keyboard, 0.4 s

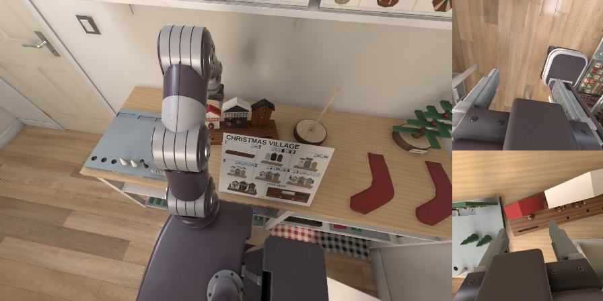R -65 576 593, -7 95 31, 99 10 -9, 71. L -433 625 -452, 0 100 0, 17 0 98, 94. Base. Head -80 59. Camera 833, 0 86 52, 100 0 0

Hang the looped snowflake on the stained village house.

R> a90 f1 w11 i3 e3 l3
